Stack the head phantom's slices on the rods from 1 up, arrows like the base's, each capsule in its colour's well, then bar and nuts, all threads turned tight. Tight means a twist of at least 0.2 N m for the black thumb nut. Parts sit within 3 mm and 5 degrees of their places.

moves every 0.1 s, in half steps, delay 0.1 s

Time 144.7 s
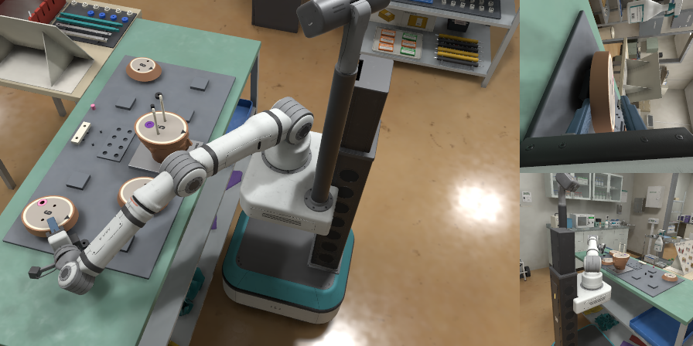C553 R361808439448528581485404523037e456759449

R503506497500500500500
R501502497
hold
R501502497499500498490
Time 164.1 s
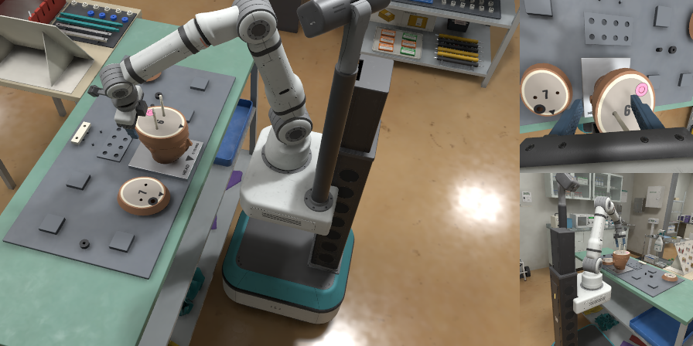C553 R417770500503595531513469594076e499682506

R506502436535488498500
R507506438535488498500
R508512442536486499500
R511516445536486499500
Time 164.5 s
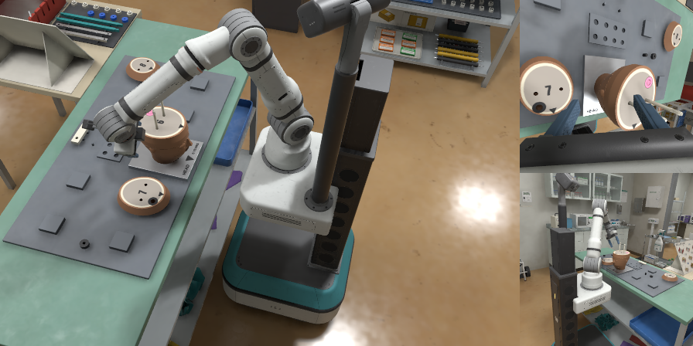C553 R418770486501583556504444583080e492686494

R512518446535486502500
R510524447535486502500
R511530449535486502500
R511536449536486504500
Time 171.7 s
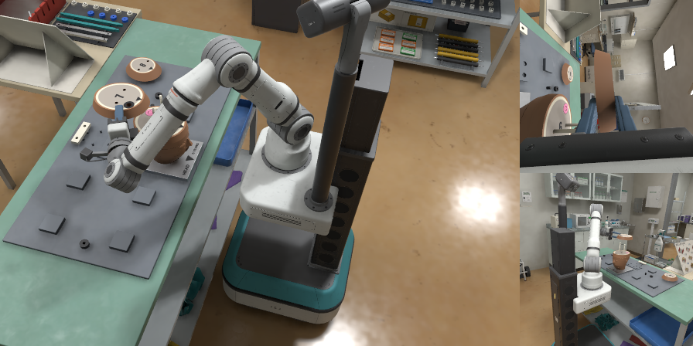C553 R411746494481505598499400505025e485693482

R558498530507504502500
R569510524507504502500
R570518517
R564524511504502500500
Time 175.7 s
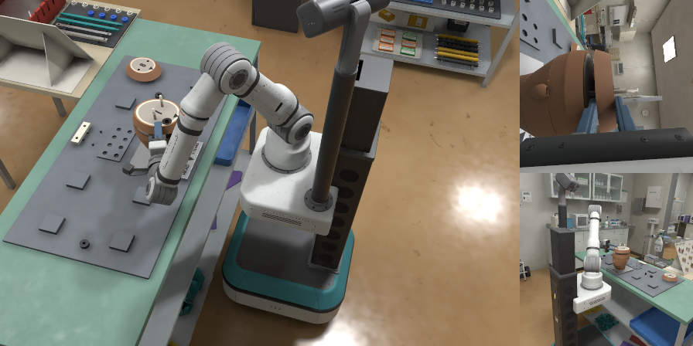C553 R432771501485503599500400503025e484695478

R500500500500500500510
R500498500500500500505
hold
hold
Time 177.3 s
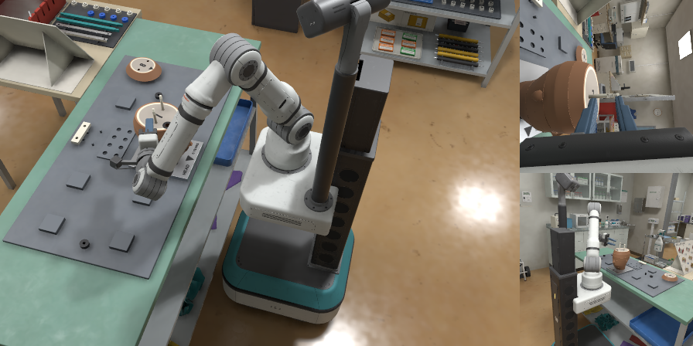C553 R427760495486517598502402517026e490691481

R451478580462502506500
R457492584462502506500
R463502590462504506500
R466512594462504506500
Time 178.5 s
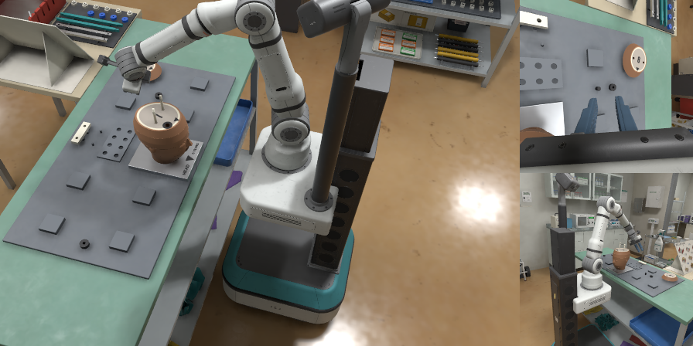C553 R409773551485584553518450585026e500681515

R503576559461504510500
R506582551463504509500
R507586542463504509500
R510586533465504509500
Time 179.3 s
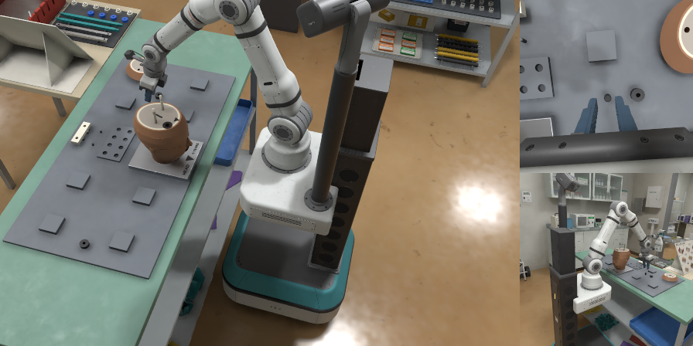C553 R412806568475596509526498597026e489687533

R502506499
hold
hold
R498510501
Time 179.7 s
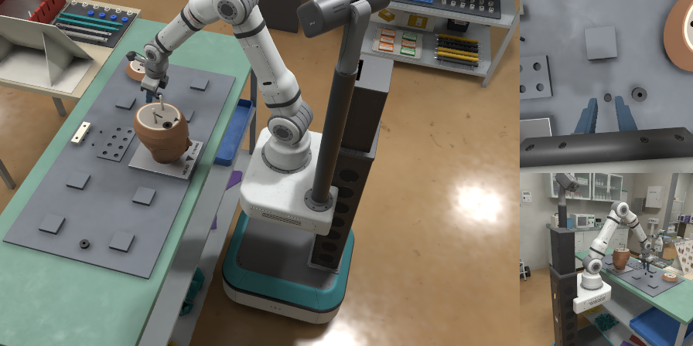C553 R412807567475597507526500597026e488687534

R499522503498498501500
R497530503
R499532503
R500528500
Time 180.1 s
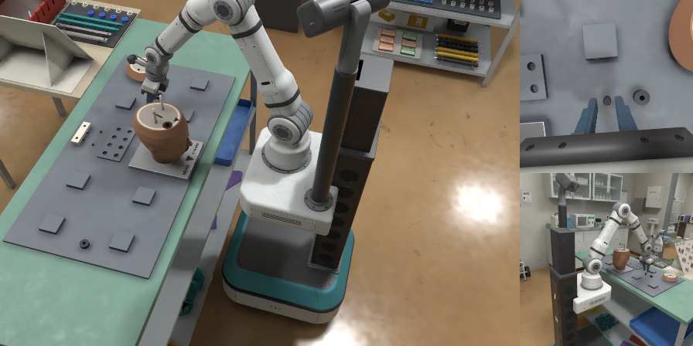C553 R411812568475597506525501597026e485689536

R500522500
R500512500
hold
hold
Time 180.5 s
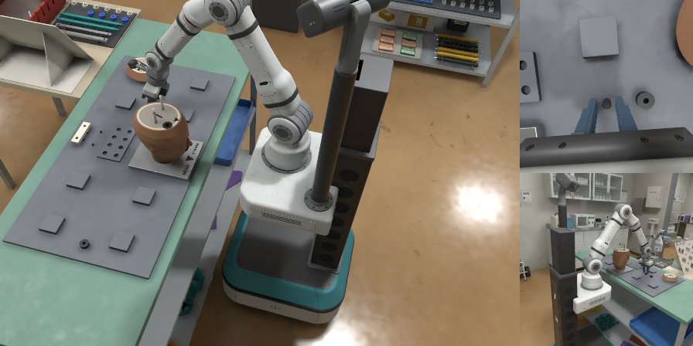C553 R411816568475597506525501597026e482691537

R500500500500500500484
hold
hold
hold
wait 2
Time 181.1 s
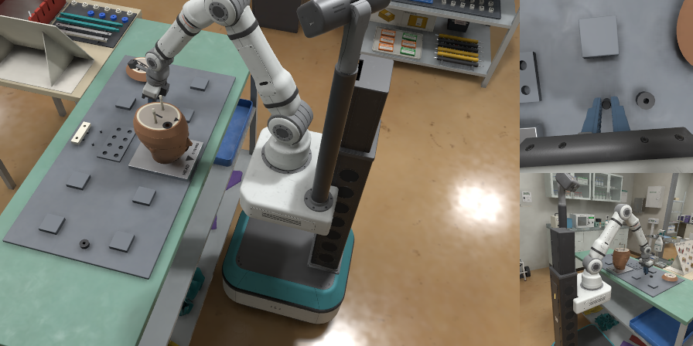C553 R411816568475597506525501597013e482691537

hold
R500498500500500500497
R500498500500500500497
R500500500500500500497
R500500500500500500506
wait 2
R500486500
R502470499
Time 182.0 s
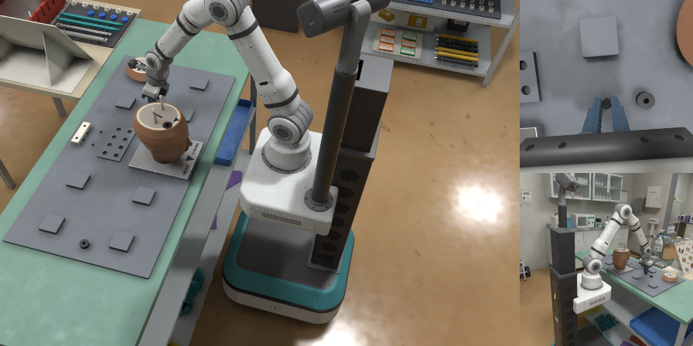C553 R411816568475597506525501597013e482691537

R507446495
R512430487
R529424470
R547428453
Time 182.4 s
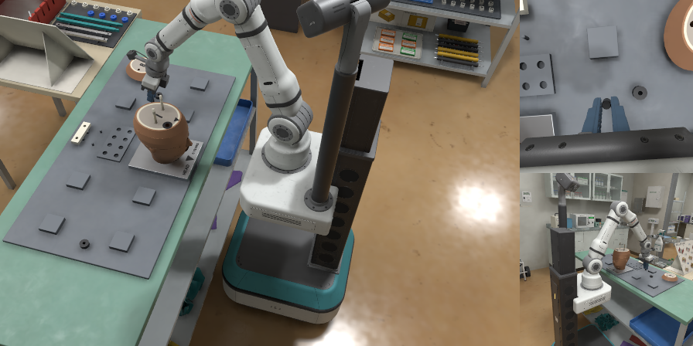C553 R413804566474596506525501597013e489687534

R558430442
R559432440
R559432440
R558432438
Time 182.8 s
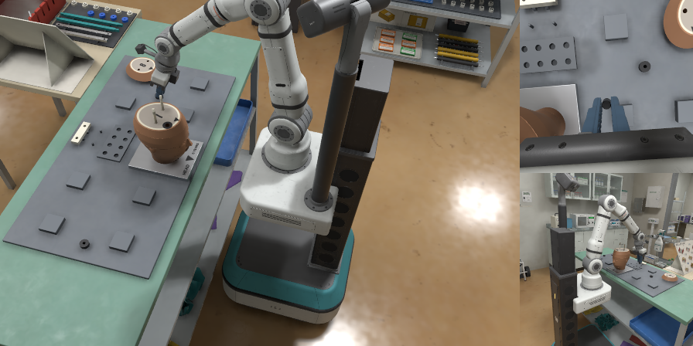C553 R425789554474596506525500597013e508679524

R555432435
R552432434
R551434430
R546434428
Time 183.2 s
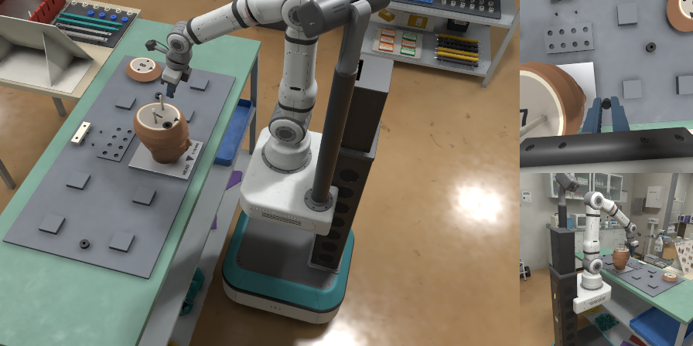C553 R437774540474596506525500597013e530677515

R537438420
R524446414499500498500
R502464408
R479482408
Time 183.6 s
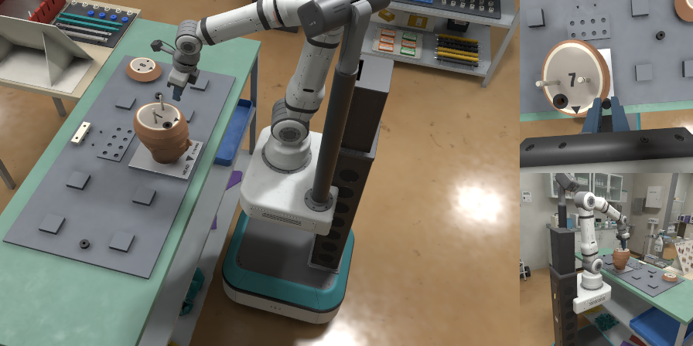C553 R444762522475596507525500597013e546678514

R462500416
R462512431
R473520457
R485522478
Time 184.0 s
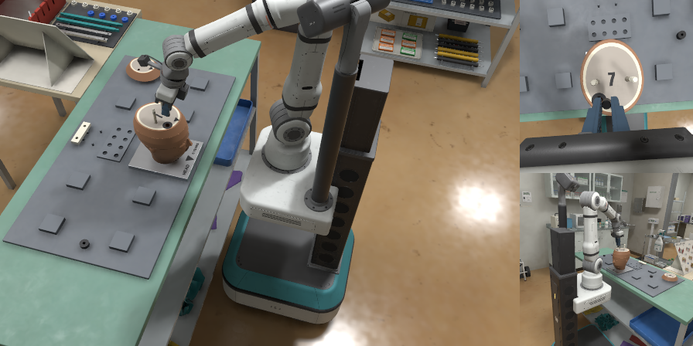C553 R437762506475597506525500597013e540677517

hold
R497504499
hold
hold
hold
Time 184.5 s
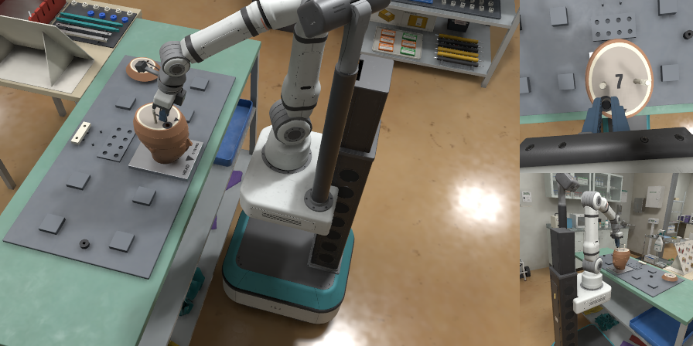C553 R436764505475597506525501597013e537677517

hold
hold
R499500498
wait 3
R506508498503500501500
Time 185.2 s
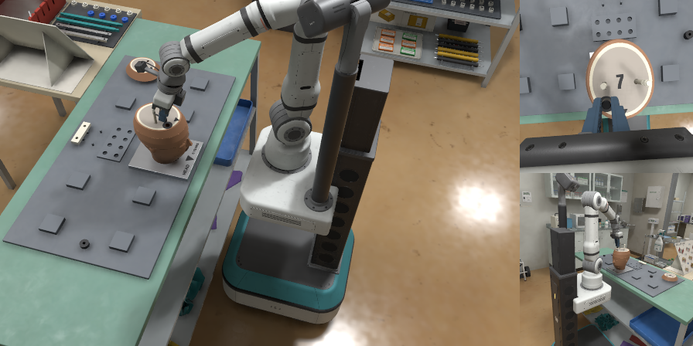C553 R436764505475597506525501597013e536677517

R509516497
R509520497
R506522498
R501520497
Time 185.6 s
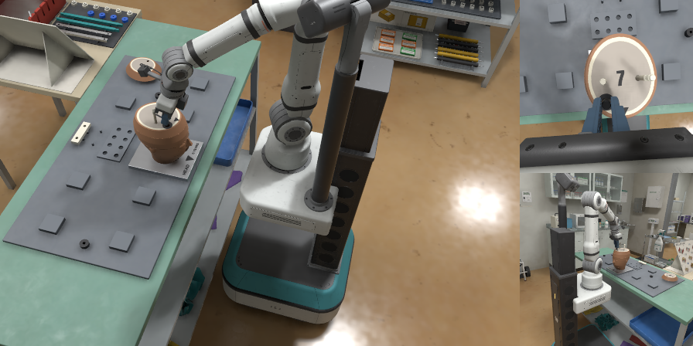C553 R437768504474596507525500597013e537677517

R500516500
R500508500
hold
hold
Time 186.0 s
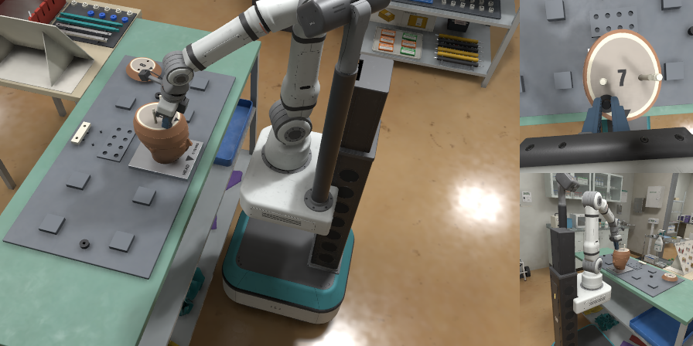C553 R437771504475596507525500597013e535677517

R500500500500500500510
R500500500500500500508
hold
hold
R500496500
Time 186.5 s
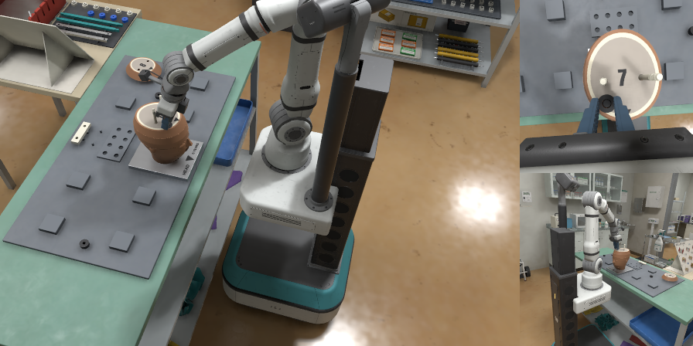C553 R437771504475596507525500597021e535677517

R500486500
R501474504500500500540
R506472515498500501540
R512476532494500502540
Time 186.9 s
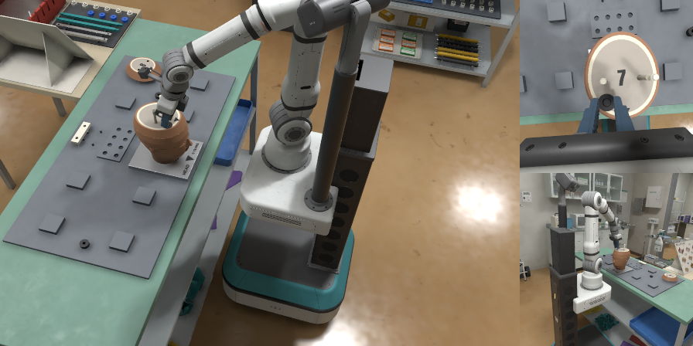C553 R437768504474596507525500597022e537677517

R520486561488502502540
R529496583484502504540
R527502597481502505500
R523506602480502503500
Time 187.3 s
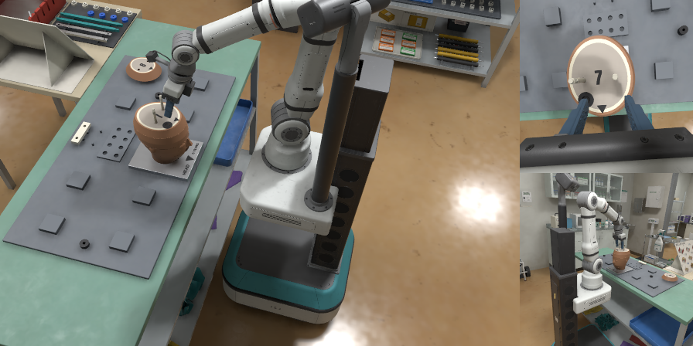C553 R441765516473596499525508596058e545678515

R516510605478504504500
R509514605476504505500
R501516606476504505500
R494518605474502505500
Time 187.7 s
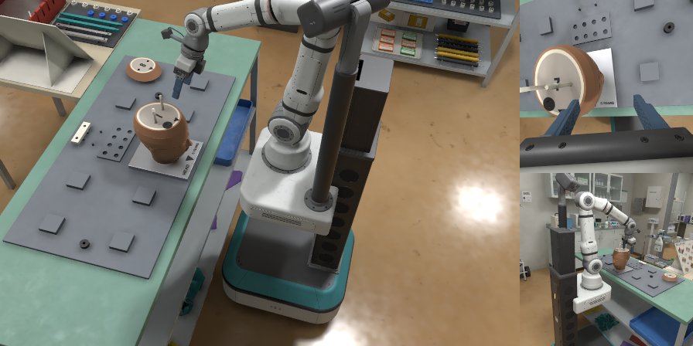C553 R445766538469594484527525593080e541678509

R487524603472502506500
R480526601473504508500
R471528600473504508500
R467530595470504507500
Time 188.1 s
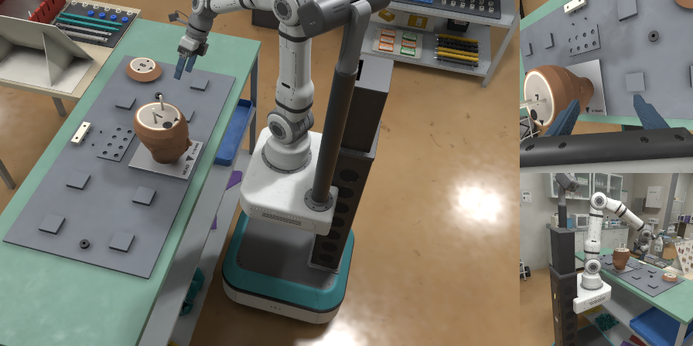C553 R443771560464587466526545586080e523677522

R462534593469504507500
R457534591469504509500
R454536589469504509500
R453538586469504509500
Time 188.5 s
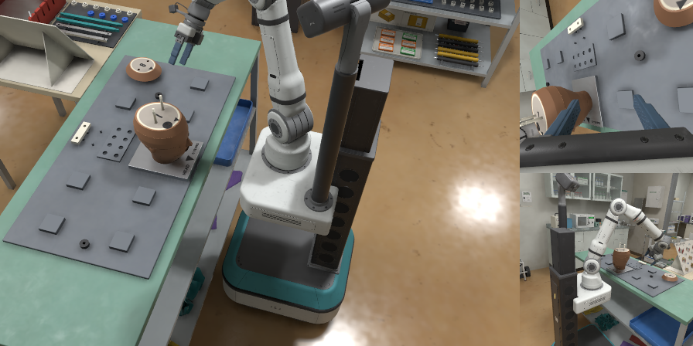C553 R435777580458574448525564572080e506685547

R450540585467504510500
R448540583467506510500
R447542582467506510500
R447544582466504513500
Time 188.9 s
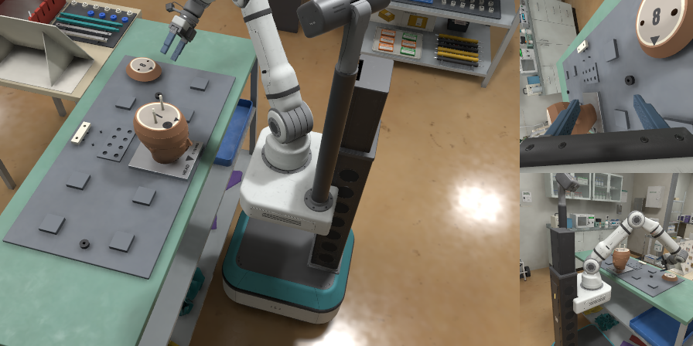C553 R425786599451557434521581554080e494702572

R447544582464504513500
R449546581464506513500
R453542575466506513500
R461538568470506511500
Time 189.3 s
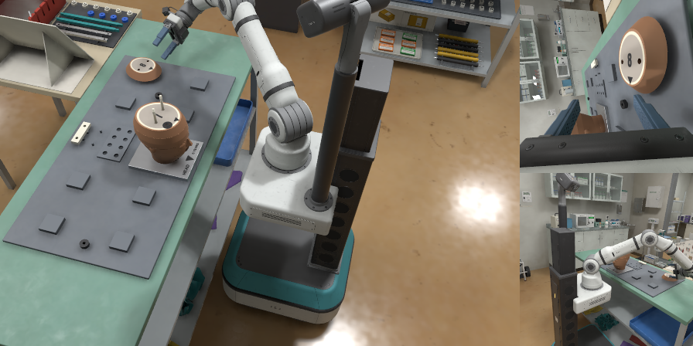C553 R414795617446534423514594531080e485729592

R471528549477504508500
R483516530485502506500
R492506514492502503500
hold
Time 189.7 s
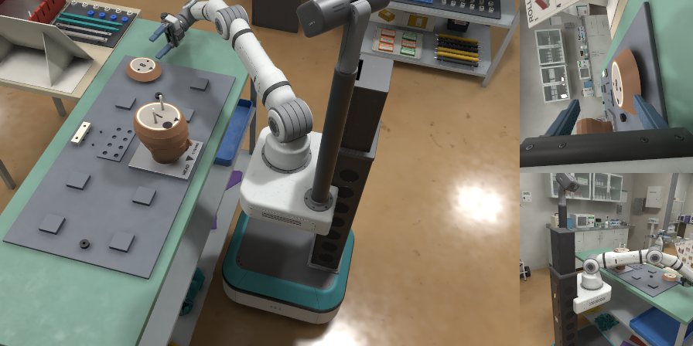C553 R408802628443516420509599514080e482753601

hold
hold
R499508498
R499518496
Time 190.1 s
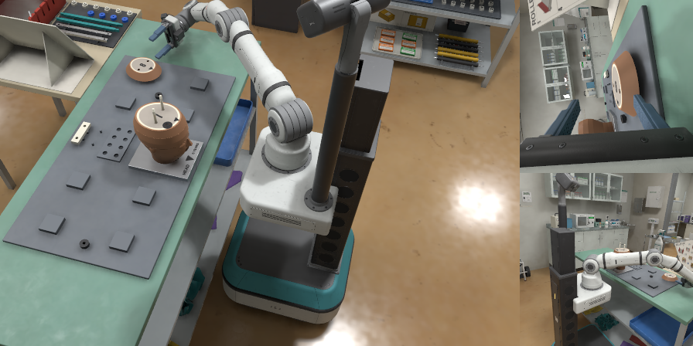C553 R408802628442515420509599513080e482755601

R499524496
R499520496
R496512495
R492504490
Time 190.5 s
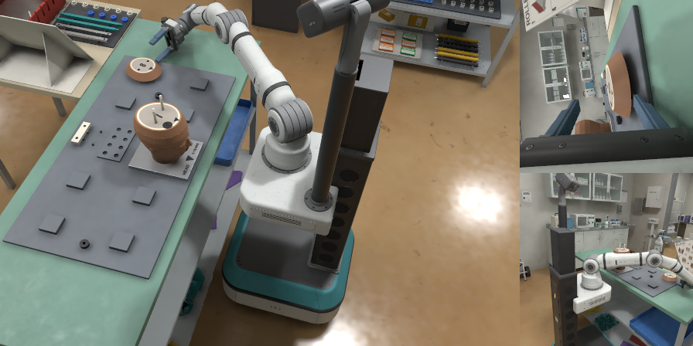C553 R408806628442515420508599513080e481757601

R487500483
R485500478
R484500474
R483498477
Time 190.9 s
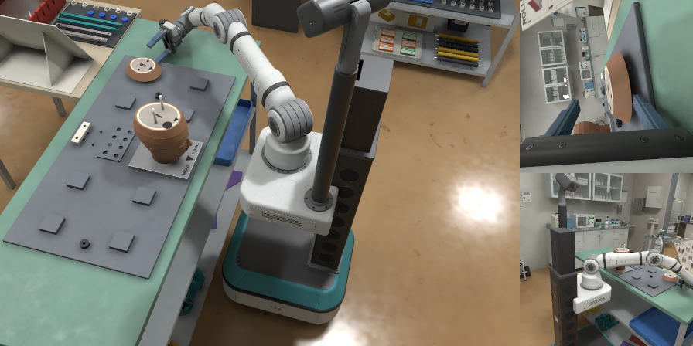C553 R405807625442515420508599513080e480755600

R487500481
R491500486503500497460
R494500489514500491460
R494502489524500485460
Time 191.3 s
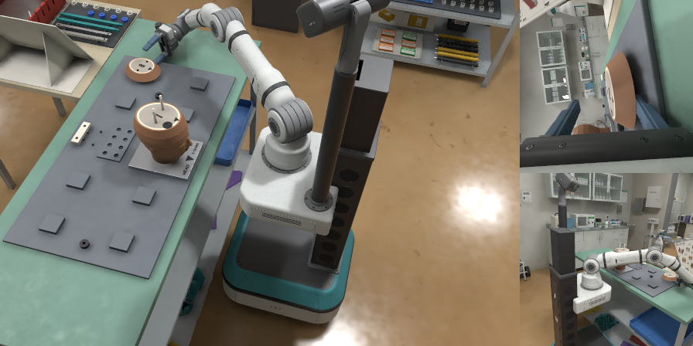C553 R402807621442516420509599513080e478752598

R495506493529500481500
R499510498527500479460
R503514503517500487460
R507514506505500496460
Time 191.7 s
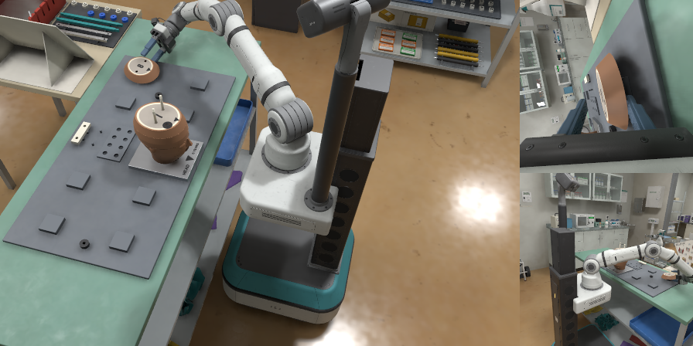C553 R401808619445538425522592531053e477743594

R504510505500500500465
R501502502500500500500
hold
R500502500501500497490
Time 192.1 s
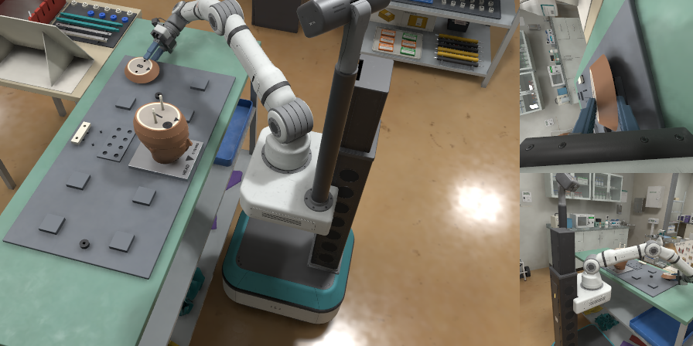C553 R402810620446540426523591533030e477743594

R500502500502500499490
R500502500502500499490
R501494502498500501500
R501484504494500502500
R504468505491500505500
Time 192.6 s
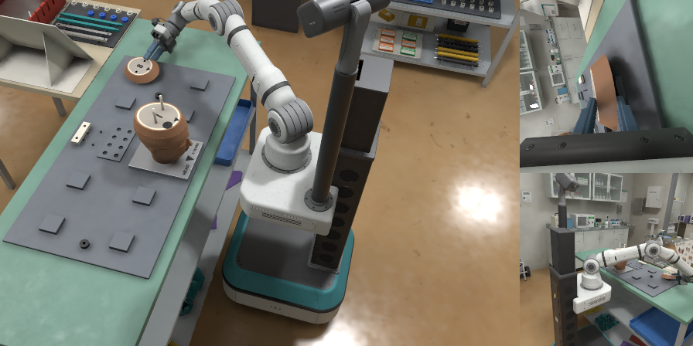C553 R402810620446539426522592532029e477743594

R505452507486502509490
R505444507483502513490
R505444507483500513490
R504458505488500509490
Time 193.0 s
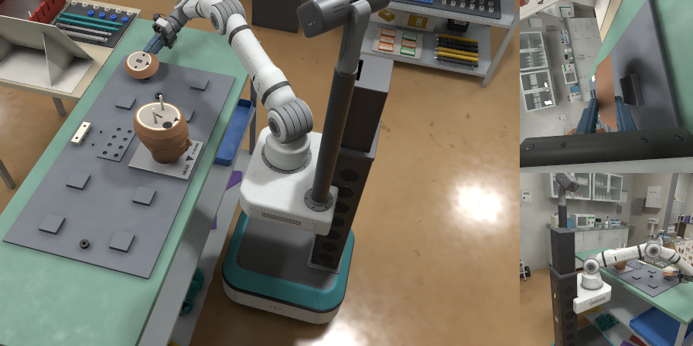C553 R403801621443529423517596523025e479743595

R503474503491500505500
R500486500
R500494500
hold
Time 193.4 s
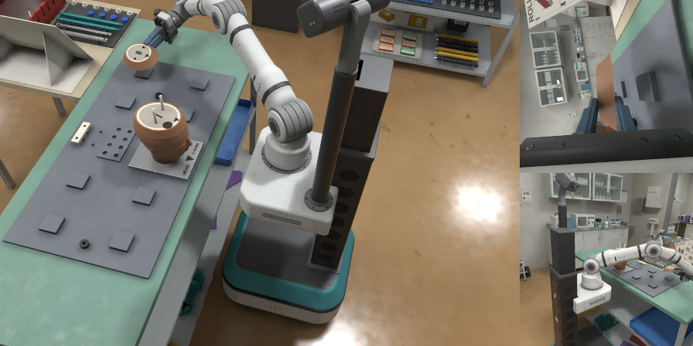C553 R403795622442522421513598518025e480743596

R502498499499500503500
R500498500
hold
R501496497
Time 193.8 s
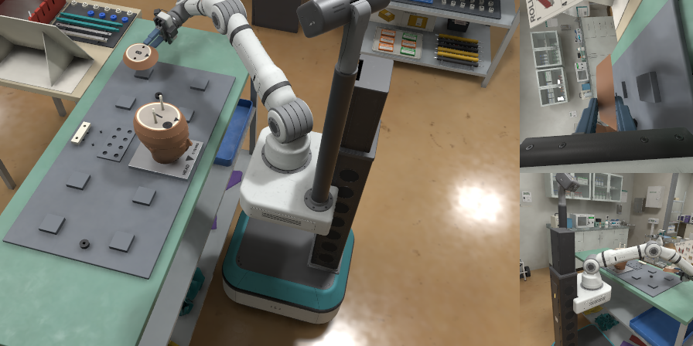C553 R403795622442521421512598517025e480743596

R504492488
R505484475498498501500
R510468452496496501500
R515454432
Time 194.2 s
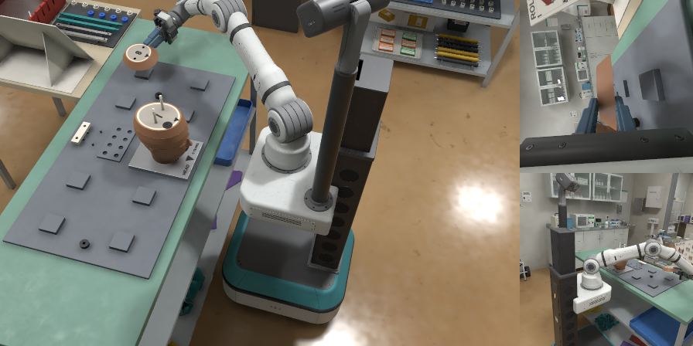C553 R404793619442521421512598517025e480740595

R521442420497496503500
R526438414495494504500
R527436413494494502500
R530434414494494502500
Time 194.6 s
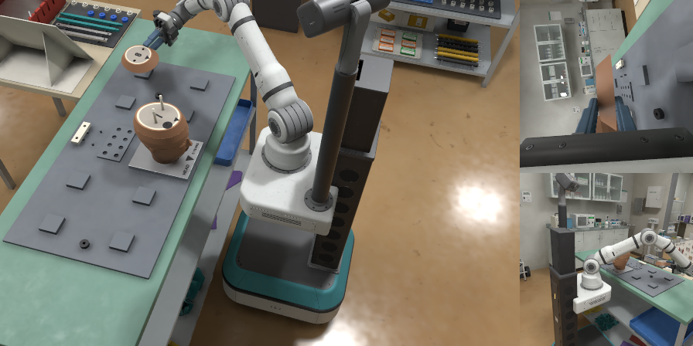C553 R407782603444518419510598515025e483722585

R533432415495494504500
R533434417495494504500
R533436415495492504500
R534436415492492503500
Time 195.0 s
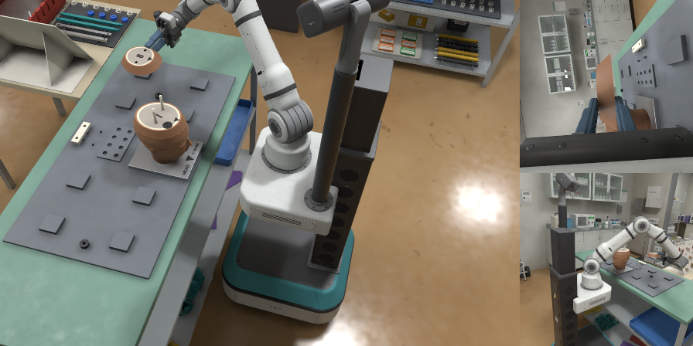C553 R414769585447515416507599513025e488706573

R536438414492494503500
R538442411493494505500
R537448410495492504500
R536454408492492503500
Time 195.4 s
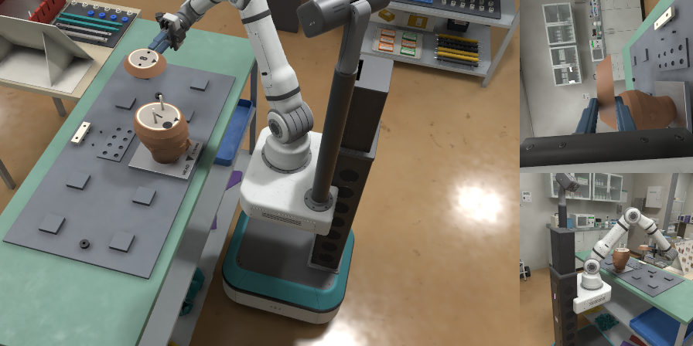C553 R421756566451510414505600509025e495693559

R537462403492492503500
R536472401493492505500
R533484398493490505500
R529494400492492503500
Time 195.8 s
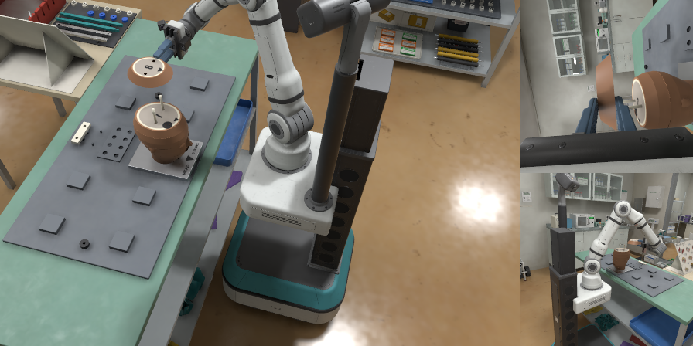C553 R429749545455505411502600505025e502685545

R524504410492492503500
R519512425494494502500
R510518453496496501500
R504518477
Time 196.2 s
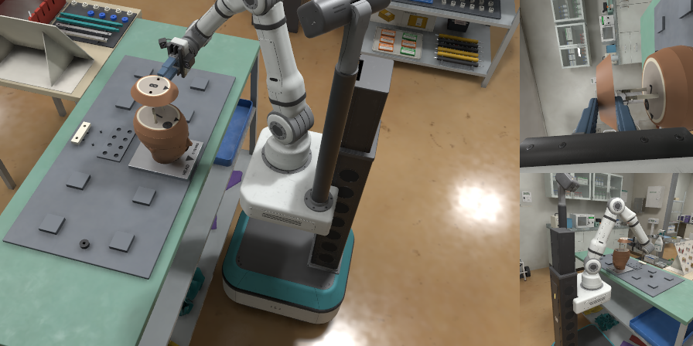C553 R434749526460501408500600501025e505682537

R502512493
hold
hold
hold
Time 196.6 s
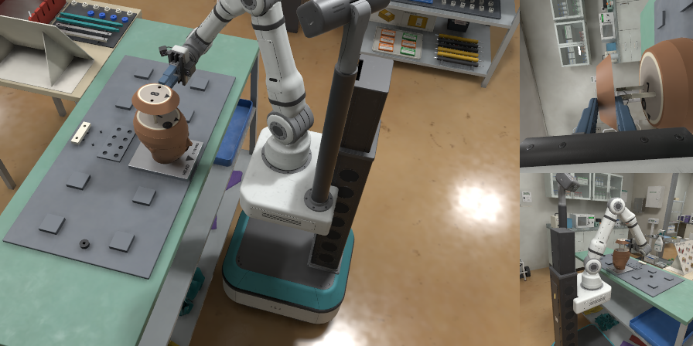C553 R434752522461500408500600500025e504682537

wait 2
R498500501
R498506501
R496508501
R498510501498500501500
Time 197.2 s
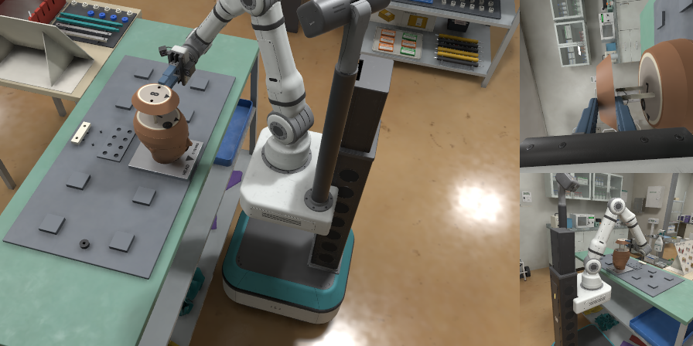C553 R434753523461500408500600500025e503683537

R500510500
R500510500
R500510500
R500510500
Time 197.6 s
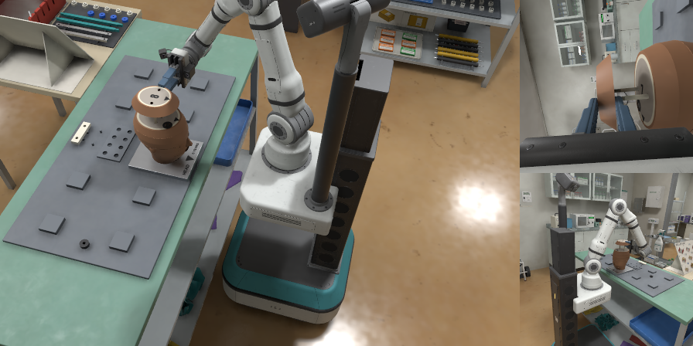C553 R434755523461500408500600500025e501683539

R502510499
R502510499
R500510500
R500510500
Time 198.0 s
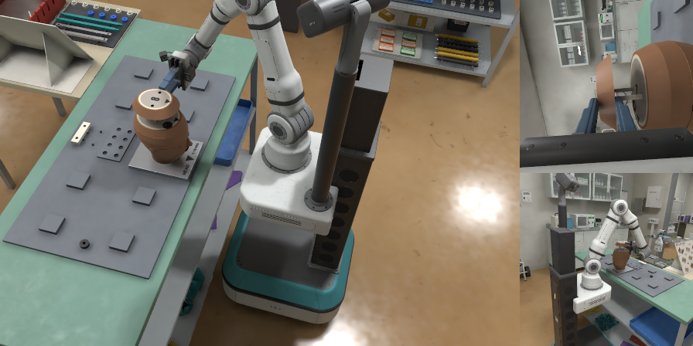C553 R434758523461500408499600500025e500684540

R500510500
R502508499
R500506500
R500506500
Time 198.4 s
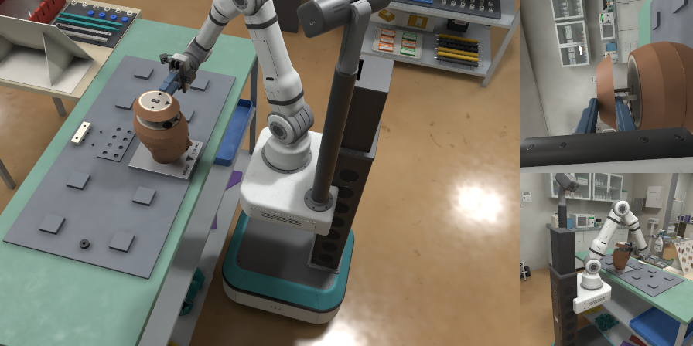C553 R434760523460498408499600499025e498685542

hold
hold
hold
R500500500
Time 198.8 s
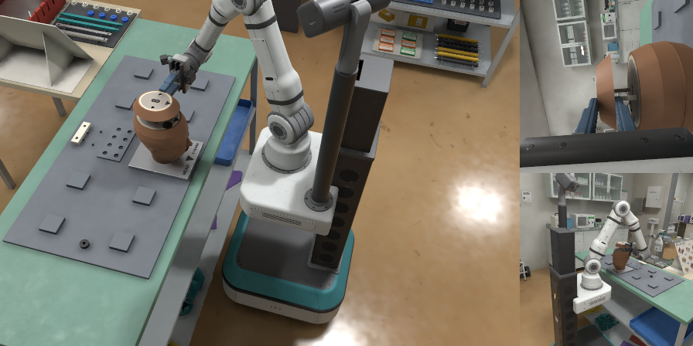C553 R434760523461497408499600498025e497686542

R502498499
hold
R501500497502498499500
R499502498
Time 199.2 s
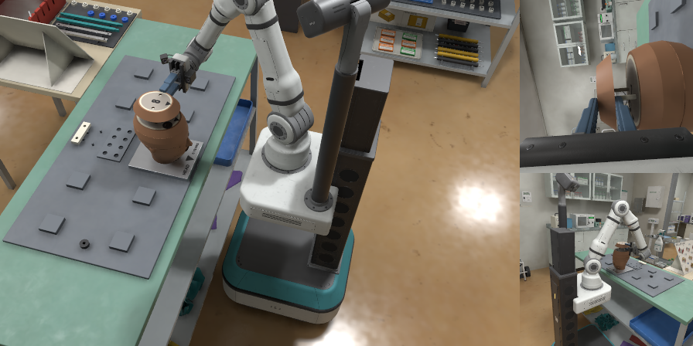C553 R434760523461500408500600500025e498685541

R500506500
hold
R502500499
hold
